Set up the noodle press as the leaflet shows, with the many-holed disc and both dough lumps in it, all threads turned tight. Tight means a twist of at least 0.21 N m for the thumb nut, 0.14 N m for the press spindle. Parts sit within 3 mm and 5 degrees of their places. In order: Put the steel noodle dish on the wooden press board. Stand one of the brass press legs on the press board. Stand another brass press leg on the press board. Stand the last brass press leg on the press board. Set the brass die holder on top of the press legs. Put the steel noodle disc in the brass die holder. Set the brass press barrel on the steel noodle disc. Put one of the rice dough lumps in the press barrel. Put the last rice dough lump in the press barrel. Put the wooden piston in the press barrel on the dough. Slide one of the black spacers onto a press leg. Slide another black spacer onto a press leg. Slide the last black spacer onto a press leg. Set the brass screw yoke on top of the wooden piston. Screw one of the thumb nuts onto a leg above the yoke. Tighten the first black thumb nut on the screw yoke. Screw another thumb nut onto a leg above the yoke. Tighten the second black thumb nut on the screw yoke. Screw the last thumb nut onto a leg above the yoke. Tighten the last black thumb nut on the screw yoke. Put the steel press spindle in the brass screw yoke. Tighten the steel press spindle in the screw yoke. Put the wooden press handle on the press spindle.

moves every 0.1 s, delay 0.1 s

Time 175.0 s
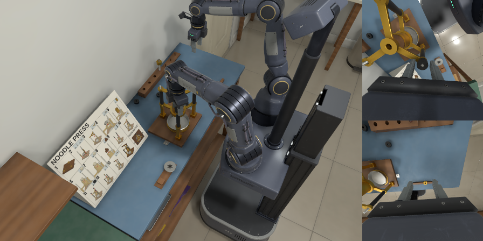C554 R517756550500600500549500587052e586680518 L493760455500600500552500414039e536677394

L501500500500439500500
L501500500499439500500
L501500500499440500500
L501499499500440500500
L501499499500440500500
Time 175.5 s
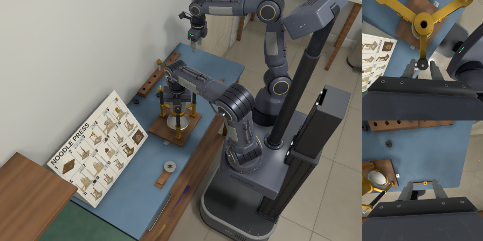C554 R517756550500600500549500587052e586680518 L493761455500600499600500505039e537676396

L501499499500440500500
L501500500500440500500e505498506
L501500500500440500500
L501499500500440500500
L500499499500439500500
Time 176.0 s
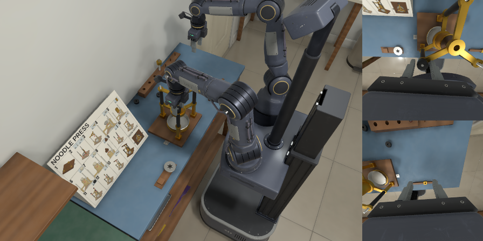C554 R517756550500600500549500587052e586680518 L493761455500600500544500590039e539676397

L501499499500440500500
L501500500500441500500
L501500500500439500500
L501500499500443500461
L501499499500463500500
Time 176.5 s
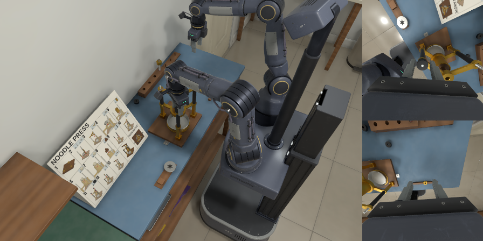C554 R517756550500600500549500587052e586680518 L493761455500600500443500582039e541675398

L501499499500484500500
hold
hold
hold
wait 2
L501499500500524500500
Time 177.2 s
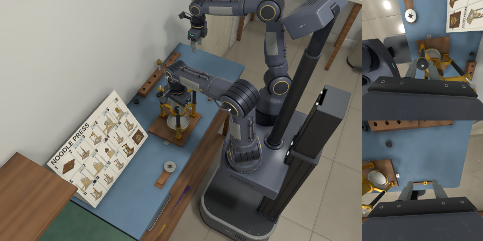C554 R517756550500600500549500587052e586680518 L493761455500600500425500567029e541675399

L501499500500548500500
L501500499500561500500
L501500499500560500500
L501500499500560500500
L501500500500561500500
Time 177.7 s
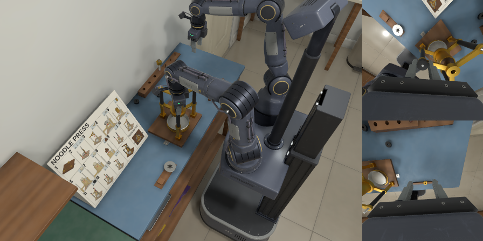C554 R517756550500600500549500587052e586680518 L493761455500600500490500599029e540676397

L501499500500561500500
L501499499500561500500
L501499499501562500500e500500500
L501499499501560500500
L501499500500560500500
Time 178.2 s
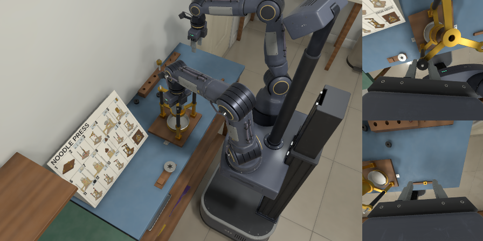C554 R517756550500600500549500587052e586680518 L493761455500600500583500556029e538676396

L501499500500560500500
L501499499500561500500
L501499499500561500500
L501499499500561500500
L501499499500560500500
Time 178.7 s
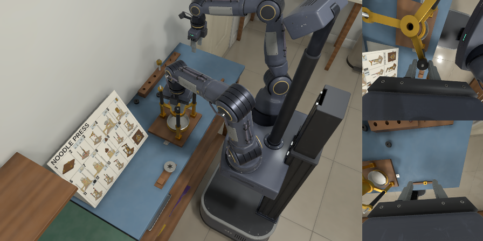C554 R517756550500600500549500587052e586680518 L493761455500600500583500445029e537676395

L501500499500560500500
L501500499500561500500
L501500499500560500500
L501500499500560500500
L501499499500560500500
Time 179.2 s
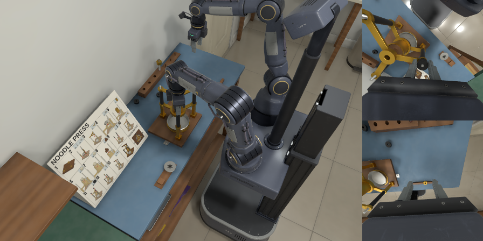C554 R517756550500600500549500587052e586680518 L493761455500600500502500400029e536677394

L501499500500557500510
L501499500500536500500
L501499500500515500500
hold
hold
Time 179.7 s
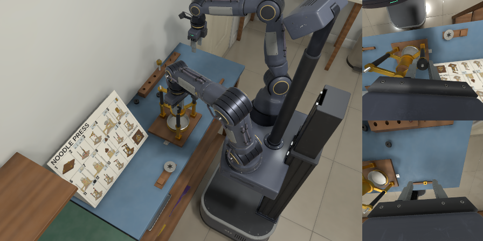C554 R517756550500600500549500587052e586680518 L493761455500600500433500426033e535677393

hold
L500500499
hold
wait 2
L501499500500476500500
L501499499500452500500
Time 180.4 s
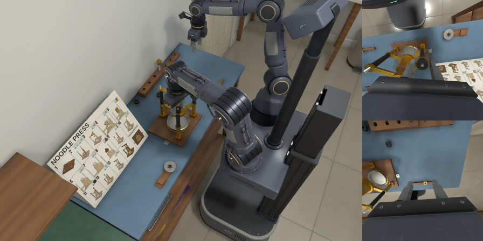C554 R517756550500600500549500587052e586680518 L493761455500600500433500426039e535677393

L501499499500440500500
L501500499500441500500
L501500500500439500500e504498506
L501500500500440500500
L502499500500440500500
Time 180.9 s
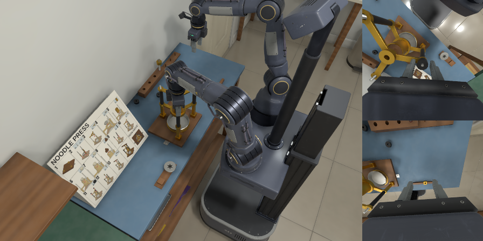C554 R517756550500600500549500587052e586680518 L493761455500600500523500403039e536677394

L501499499500439500500
L501499499500440500500
L501499500500439500500
L501499500500440500500
L501500500500439500500
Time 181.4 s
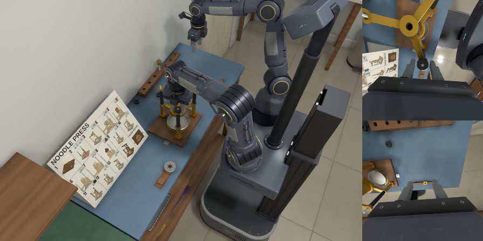C554 R517756550500600500549500587052e586680518 L493761455500600500596500472039e537676395

L501500499500440500500
L501500499500440499500
L501499499500439499500
L501499500500440500500
L501499500500440500500e505499505
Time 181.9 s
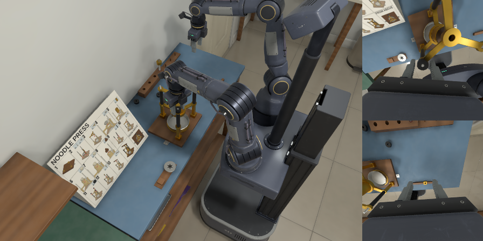C554 R517756550500600500549500587052e586680518 L493761455501600500570499572039e538676396

L501500499500440500500
L501499499500439500500
L501499499500440500500
L501500500500441500500
L501500500500443500461
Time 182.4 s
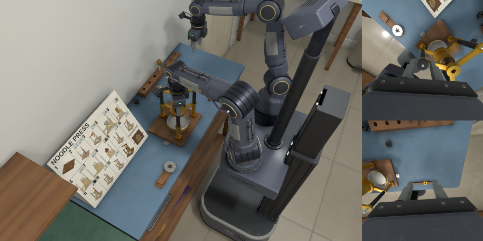C554 R517756550500600500549500587052e586680518 L493761455500600501471500596039e540675398

L501499500500463500500
L501499499
hold
L501500499500500500500
hold
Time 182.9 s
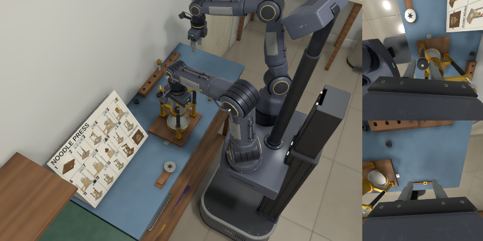C554 R517756550500600500549500587052e586680518 L493761455500600500426500567030e541675399

hold
hold
L501499499500524500500
L501499499500548500500
L501499499500559500500
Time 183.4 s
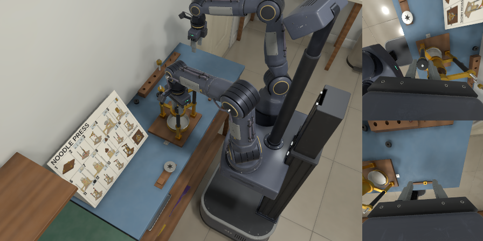C554 R517756550500600500549500587052e586680518 L493761455500600500442500581029e541675398

L501499500500560500500
L501499500500561500500
L501499499500561500500
L501499499500560500500
L501499499500561500500
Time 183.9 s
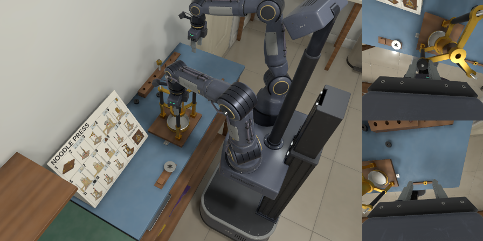C554 R517756550500600500549500587052e586680518 L493761455500600500542500591029e539676397

L501499500500561500500e499500501
L501499500500560500500
L501499500500560500500
L501499499501559500500
L501499499501561500500
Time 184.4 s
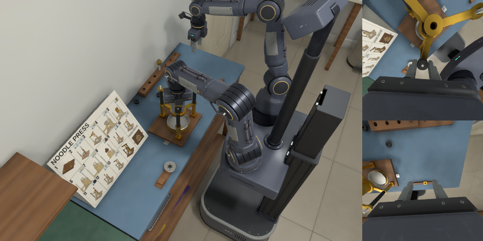C554 R517756550500600500549500587052e586680518 L493761455500600499600500506029e538676396

L501499500500561500500
L501499500500561500500
L501499499500561500500
L501499499500560500500
L501499499500560500500
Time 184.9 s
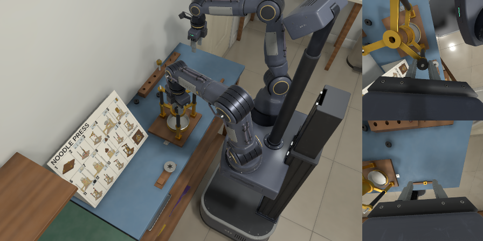C554 R517756550500600500549500587052e586680518 L493761455500600500552500415029e536677394

L501499499500560500500
L501499499500560500500
L501499500500560500500
L501499500500557500510
L501499499500537500500
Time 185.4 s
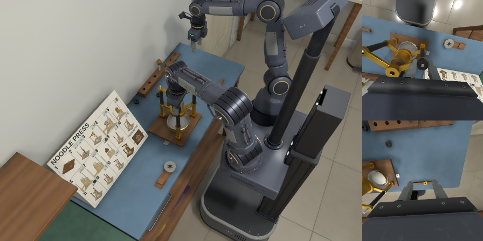C554 R517756550500600500549500587052e586680518 L493761455499600500452500412029e535677393

L501499499500516500500
hold
hold
hold
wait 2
L501500500500476500500
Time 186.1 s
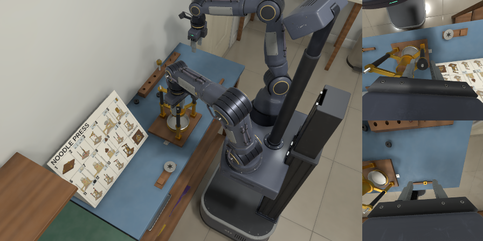C554 R517756550500600500549500587052e586680518 L493761455500600500433500426039e535677393

L501500500500452500500e503498505
L501499500500440500500
L501499499500439500500
L500500499500440500500
L501500499500439500500
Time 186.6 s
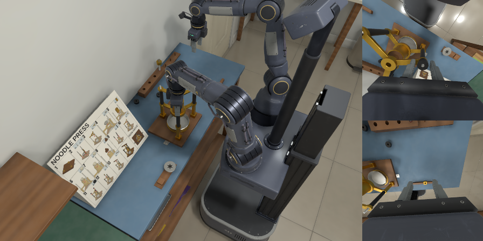C554 R517756550500600500549500587052e586680518 L493761455500600500501500400039e536677394

L501499500500440500500
L501499500500439500500
L500499499500440500500
L501499499500440500500
L501499499500439500500
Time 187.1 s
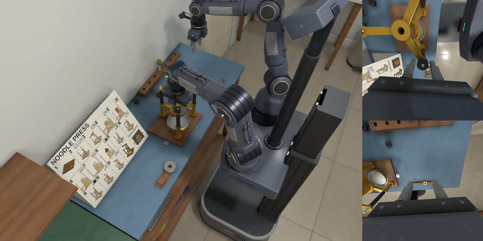C554 R517756550500600500549500587052e586680518 L493761455500600500588500453039e537677395

L501500500500439500500
L501500500500440500500
L501500500500440500500e505498506
L501499499500440500500
L501499499500439500500
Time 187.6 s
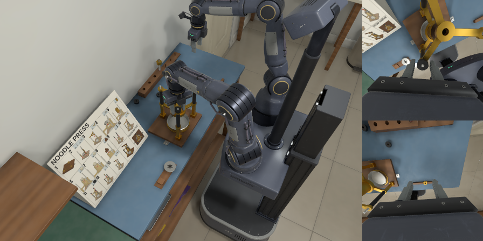C554 R517756550500600500549500587052e586680518 L493761455500600500584500555039e538676396

L501499499500440499500
L501500500500439500500
L501500500500439500500
L501500499500440500500
L501499499500441500500
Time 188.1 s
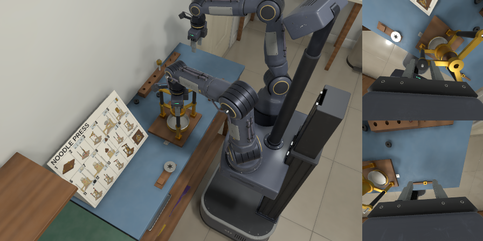C554 R517756550500600500549500587052e586680518 L493761455500600500491500600039e540675398

L501499499500444500461
L501499500500462500500
hold
hold
hold
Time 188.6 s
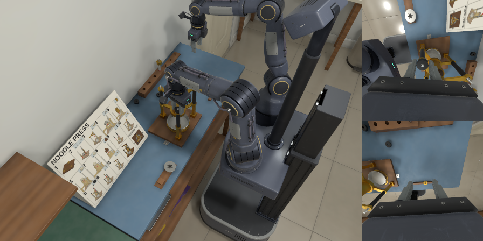C554 R517756550500600500549500587052e586680518 L493761455500600500426500567029e541675399

L501499499500500500500
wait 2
L501499499500524500500
L501499499500548500500
L501499499500560500500
L501499499500561500500
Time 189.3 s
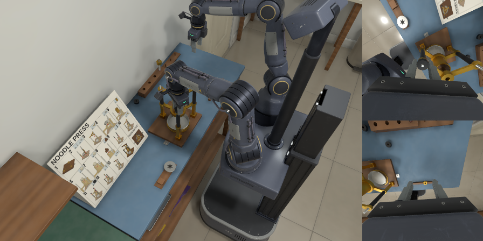C554 R517756550500600500549500587052e586680518 L493761455500600500460500592029e540675398

L501499499500562500500
L501499500500561500500
L501499500500561500500e499500501
L501499499500561500500
L501499499500561500500
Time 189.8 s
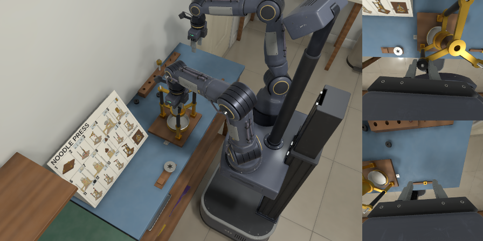C554 R517756550500600500549500587052e586680518 L493761455500600500563500578029e539676397

L501499499500561500500
L501499499500561500500
L501499499500561500500
L501499499500562500500
L501499499500561500500
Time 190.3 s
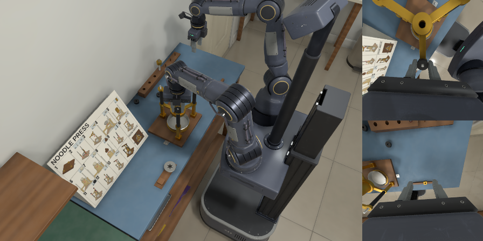C554 R517756550500600500549500587052e586680518 L493761455500600500598500481029e537676395

L501499499500562500500
L501499500500562500500
L500499499500563500500
L501499499500562500500
L501499500500562500500
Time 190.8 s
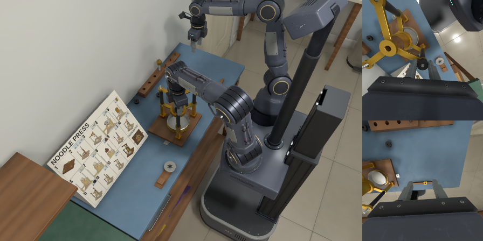C554 R517756550500600500549500587052e586680518 L493761455500600500529500404029e536677394

L501499500500558500500
L501499499500539500500
L501499499500516500500
hold
hold
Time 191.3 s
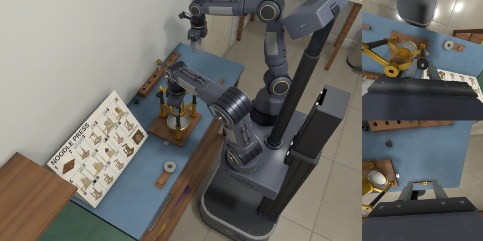C554 R517756550500600500549500587052e586680518 L493761455500600500465500406029e535677393

L501499499500502500511
hold
hold
hold
L501500500
hold
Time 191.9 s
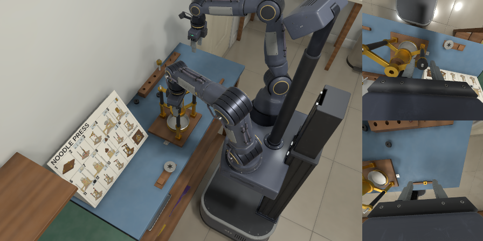C554 R517756550500600500549500587052e586680518 L493761455500600500464500407040e535677393

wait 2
R498502498500498500500 L500494499500499500500
R495505497500495500500 L499488499500497500500
R490511495500491500500 L496480497500490500500
R486516493500487501500 L492476495500480500500
R482520490500483501500e480506498 L485479491500466500500
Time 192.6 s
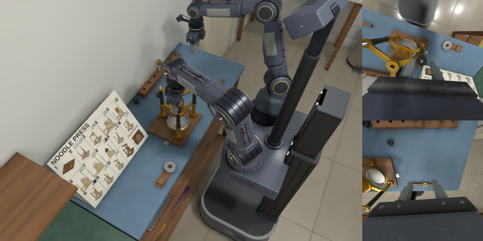C554 R514759549500600500541500591052e584680519 L492756454500600500472500404040e536677392

R480522489500481500500 L479486489500455500512
R479522489500480500500 L476495487500448500500e498500508
R480523490500480500500 L475500487500445500500
R481523490500481500500 L475503487499445500500
R479524489500481501500 L474504485499443500500
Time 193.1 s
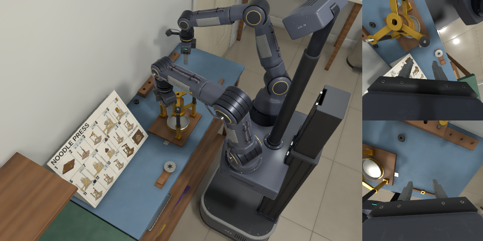C554 R503771544500600500507500600052e573685519 L480751448500600500554500416052e535677394

R479523489500481501500 L474504486500444500500
R479523489500480500500 L474504486500443501500
R480522490500480500500 L474504486500444501500
R479523490500480501500 L474504486500443500500
R480523490500481501500 L474504487500444500500e489503519
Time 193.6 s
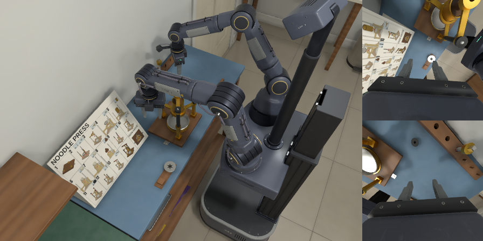C554 R492784538501600500473501596052e562692520 L466754441500600500600500501052e531678399

R479524489500481500500 L475504487499444500500
R479523489500481500500 L477503488499448500500
R480522490500481501500 L480503488500454500500
R480523490500480501500 L485502491500465501500
R480523490500480501500 L491501495500478501500
